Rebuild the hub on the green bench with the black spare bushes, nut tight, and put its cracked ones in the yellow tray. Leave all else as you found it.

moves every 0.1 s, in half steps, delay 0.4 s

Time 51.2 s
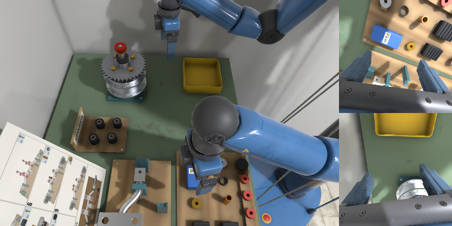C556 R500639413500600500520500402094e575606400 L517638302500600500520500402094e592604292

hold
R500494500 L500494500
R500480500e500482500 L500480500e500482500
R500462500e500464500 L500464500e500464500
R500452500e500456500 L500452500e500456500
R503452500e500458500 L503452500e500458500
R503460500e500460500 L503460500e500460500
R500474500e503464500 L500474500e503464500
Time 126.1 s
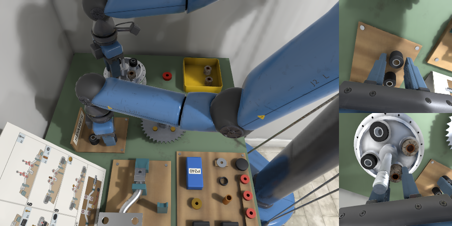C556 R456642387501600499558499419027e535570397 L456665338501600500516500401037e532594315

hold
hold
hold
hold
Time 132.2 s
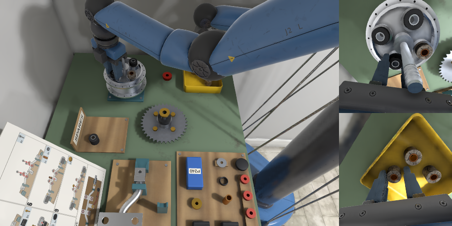C556 R528666414500600500578500437034e607601406 L456645387499600500580501440027e520580339

hold
hold
L501498499499500499511
L501500499
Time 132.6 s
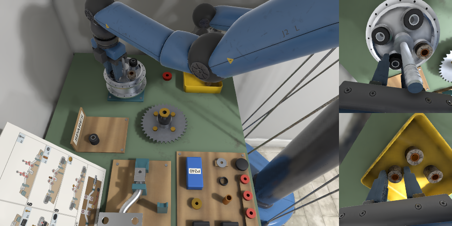C556 R528666414500600500578500437034e607601406 L456645387499600500580501440027e521581339

hold
R499498499
R500484497
R500464494 L500500500500500500500
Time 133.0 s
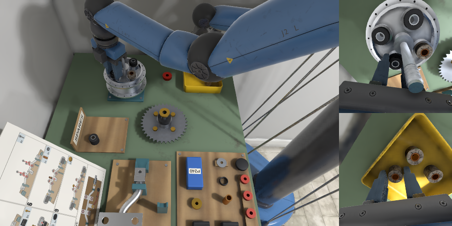C556 R528666414500600500578500437034e607601406 L456645387500600500580500440027e520581339

R495436488 L500498500
R485416481500496500504 L500492500
R460418472500472500500 L500476500
R437434465500444500500 L500462497
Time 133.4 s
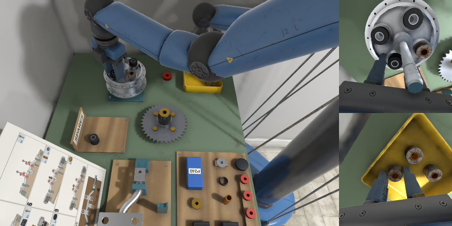C556 R527665414500600500578500437034e607601406 L456646387500600500580500440038e520581339

R426452463501420499500 L496458486500498500500
R423468463501404499500 L493462469500494500500
R422474465500400500500 L485478441500486500500
R422474465499402499500 L478498419500476500500
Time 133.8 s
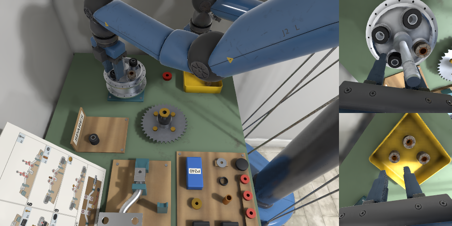C556 R523649410500600500583500445038e603601406 L456643387500600500580500440038e520581339

R416474462500412500500 L478514408500468500500
R408478458499428501500 L478526405500462500500
R404484457499458501500 L478538408500460500500
R404490457 L477546412500458500500
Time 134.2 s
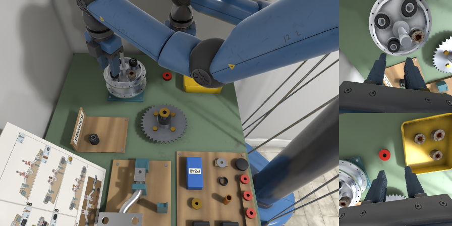C556 R506641402500600500600500509038e585599405 L455636380500600500583500444038e521583335

R413496462 L480550415499460499500
R427506467 L480552418500466500500
R454524480 L483558426500474500500
R481540491 L488560438499482501500
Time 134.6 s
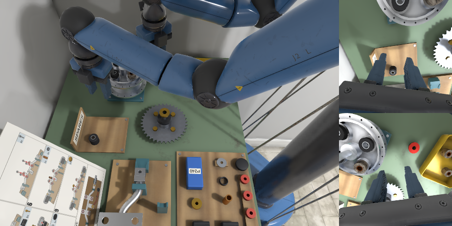C556 R487636393500600500582500558038e565593402 L449641359500600501595501469038e522587325

R496544499 L492550461499490501500
R501536501500500500479 L498536485
R503520503 L499516499
L500504500
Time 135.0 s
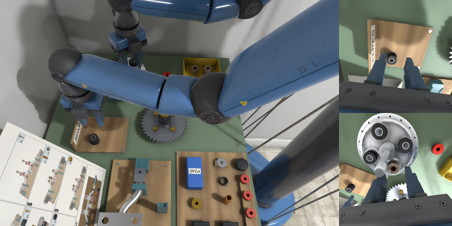C556 R471638386500600500581500559038e550584398 L445653341501600501600499495038e521588318

hold
hold
hold
hold
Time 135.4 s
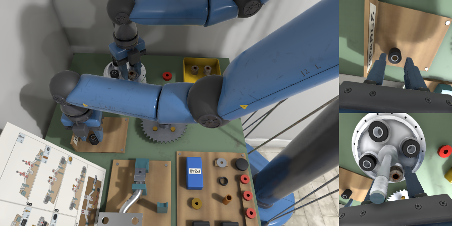C556 R470645386500600500581500558038e549583398 L443661336500600500600500499038e519587317

hold
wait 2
L500498503
hold
hold
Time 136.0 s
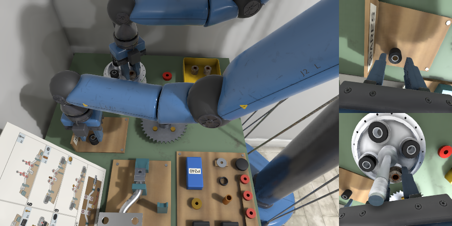C556 R470645386500600500581500558027e549583398 L443661336500600500600500499038e520587317

hold
R501490499 L499506501
R501480499 L497514503
R501466499 L500516503
R501452499 L504514501500500500479
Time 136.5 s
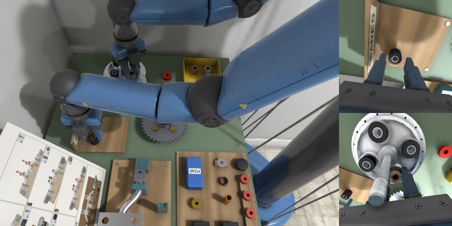C556 R470645386500600500581500558027e549583398 L443661337500600500600500499038e519587317

R503450500
R503470500 L504500498
R500484500
hold
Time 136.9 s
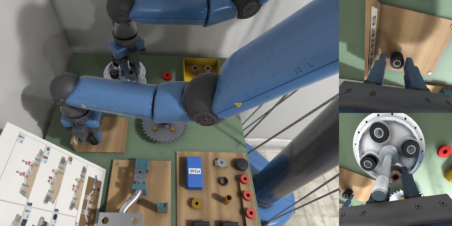C556 R470642386501600500581499558027e550584398 L442665337500600500600500499038e518587317

hold
hold
hold
hold
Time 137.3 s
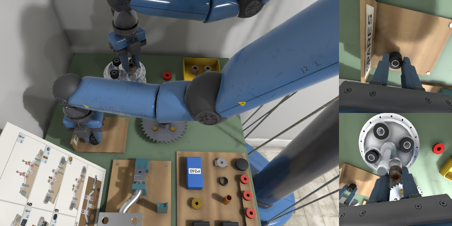C556 R471636386500600500581500558027e549583398 L443665337500600500600500499027e518586317

R513500504 L500488500
R532500510 L499470501
R560498516 L503442505
R585496522 L509422514500498500500
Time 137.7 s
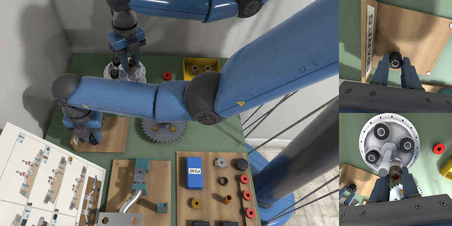C556 R470636386500600500581500558027e549583398 L443665337500600500600500499027e518586317

R598502526 L523426537500484500500
R601512528 L536440562500468500500
R596524527 L541452577500454500500
R592534526 L543458581500448500500
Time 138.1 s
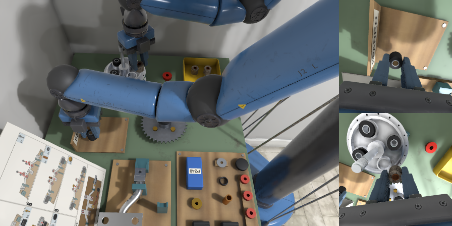C556 R480636389500600500581500558027e556588399 L443656338500600500600500499027e520588317

R591542525 L544462583500450500500
R589544523 L543466584501456499500
R587546519 L546474587501474499500
R580544515 L549482587
